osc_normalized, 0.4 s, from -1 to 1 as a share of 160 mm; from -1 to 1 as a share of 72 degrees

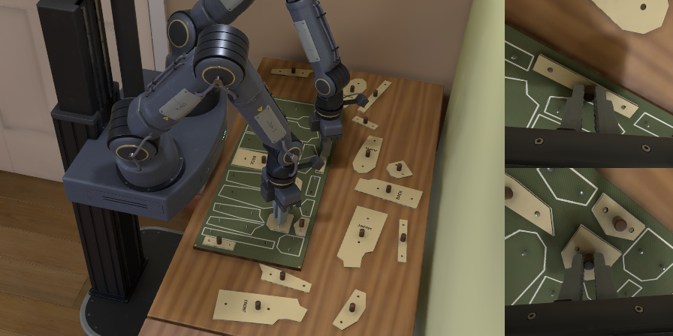R 376 -143 36, 0 1 -100, 65 -76 -1, 11. L 433 117 36, 0 0 -100, 42 -91 0, 11. Base. Camera 612 -1298 1294, -19 71 -68, 97 26 0

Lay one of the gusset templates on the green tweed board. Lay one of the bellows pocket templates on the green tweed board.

[-0.004, 0.000, -0.010, 0.000, 0.000, 0.000, 0.46, -0.004, 0.004, -0.016, 0.000, 0.000, 0.000, 0.46, 0.000, 0.000, 0.000]
